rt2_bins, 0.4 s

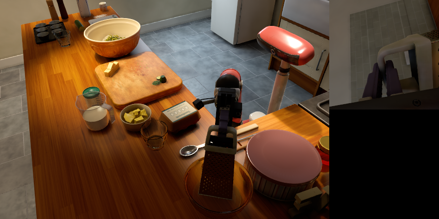R 495 481 1192, 62 78 9, 6 7 -100, 9. Camera 799 868 1675, -28 -71 -65, -91 41 -7

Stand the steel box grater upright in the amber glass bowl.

0 135 137 104 119 136 129 255
